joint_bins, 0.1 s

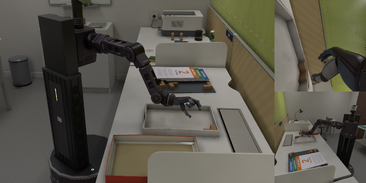R joints 32 100 -116 69 -31 -56 153, 126 -808 89, -4 -82 -57, 68 -44 59, 49, tips 13 9 105, 20 71 105, 6 71 105, -8 34 56, -18 33 50. Torso joints 578. Base. Camera -1024 -1476 812, 67 61 -42, 68 -74 -1

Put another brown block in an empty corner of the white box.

128 128 129 129 128 128 127 158 128 128 128 128 128 128 128 128 128 128 128 128 128 128 128 128 144 140 122
